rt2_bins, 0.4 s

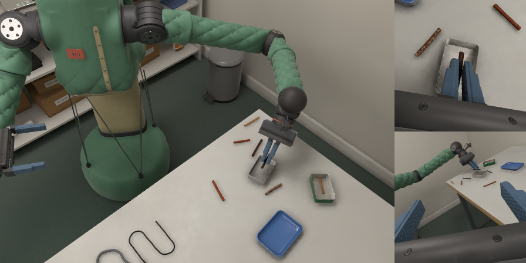R 655 -51 260, -14 99 -7, 99 13 -10, 110. L 637 594 63, 53 -42 -74, -62 -78 0, 7. Camera 1217 294 949, -63 8 -77, 12 99 0

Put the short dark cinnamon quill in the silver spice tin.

0 128 128 128 128 128 128 0 133 127 106 128 128 127 239
